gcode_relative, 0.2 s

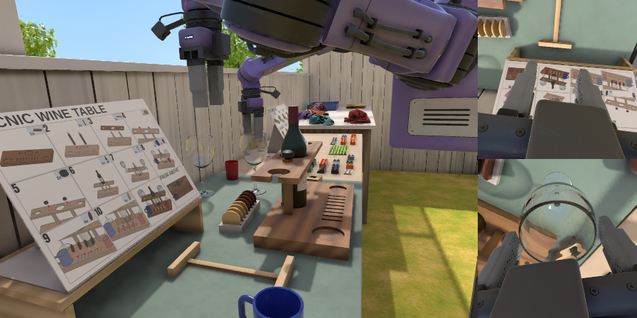R 597 -172 978, 0 1 -100, 77 -64 0, 94. L 431 299 1125, 0 0 -100, -8 100 0, 48. Base. Camera 68 790 1153, 51 -83 -24, -86 -51 -5

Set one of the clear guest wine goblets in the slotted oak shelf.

T1 G91 G1 X-0.4 Y0.2 Z-0.2 A0.0 B0.0 C0.0 S91.4
